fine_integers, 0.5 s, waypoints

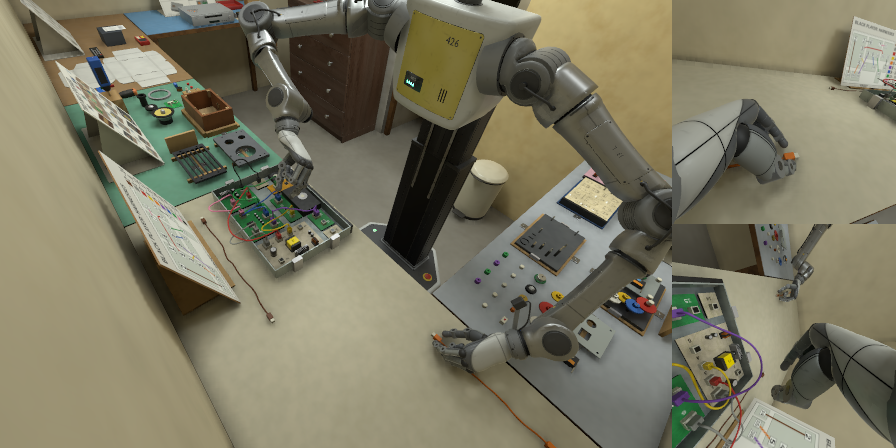R 573 -48 199, 64 17 -75, -26 97 0, 15, tips 15 29 134, 16 73 135, 7 47 80, -11 44 72. L 455 464 16, 2 -70 -71, -100 -3 0, 12, tips 15 -31 134, 16 -70 135, 7 -48 80, -11 -43 72. Base. Camera 896 491 760, -47 -48 -74, -77 63 7
57320,-4846,19900,-3146,23944,1203,1476,1497,2877,13421,1620,7273,13542,704,4673,7982,-1059,4366,7154,45521,46403,1564,17931,-17404,7422,1170,1534,-3093,13397,1622,-7000,13497,705,-4766,8008,-1066,-4339,7171,0,0,0

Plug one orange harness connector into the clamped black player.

57329,-4847,19889,-3145,23944,1205,1424,1485,2836,13469,1580,7192,13524,701,4667,7901,-1058,4365,7163,45547,46201,630,17831,-17388,7375,905,1537,-3406,13391,1622,-6800,13497,683,-4682,8007,-1070,-4335,7125,14,-12,-9
